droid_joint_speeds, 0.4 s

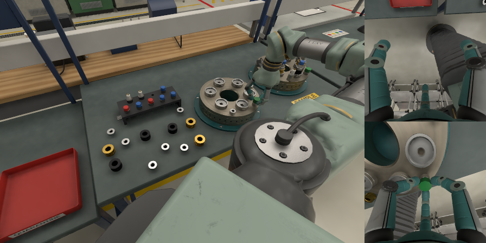R joints 83 115 -95 92 -116 94 -61, 151 -697 103, -1 0 -100, -99 -17 1, 26, tips 0 -21 146, 18 11 146, -17 11 145. L joints 117 34 -79 118 -102 126 -46, 356 126 365, 0 0 -100, 0 -100 0, 142, tips 0 82 147, 71 -41 147, -71 -41 147. Torso joints 426. Base. Head -53 49. Camera 71 -65 591, 40 -53 -75, -80 -60 0

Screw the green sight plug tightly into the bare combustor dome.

[-0.18, 0.01, 0.06, 0.02, 0.13, -0.15, -1.04, 0.83, 0.000, 0.000, 0.000, 0.000, 0.000, 0.000, 0.000, 0.000, 0.000, -0.02, 0.00, 0.03, 0.00, -0.02, 0.03, -0.01, 0.00, 0.000, 0.000, 0.000, 0.000, 0.000, 0.000, 0.000, 0.000, 0.000, -0.002, 0.000, 0.000, 0.000, 0.00, 0.00]
